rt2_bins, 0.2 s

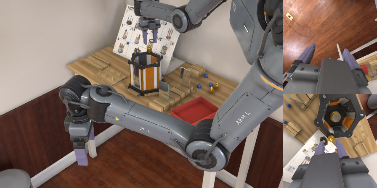R 327 -710 223, 0 0 -100, 94 34 0, 40. L 497 63 247, 0 0 -100, 0 -100 0, 94. Base. Camera 281 712 917, 6 -81 -58, -100 -5 -3

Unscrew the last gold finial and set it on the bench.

0 131 127 125 128 128 113 146 128 128 128 128 128 128 0 128 128 128
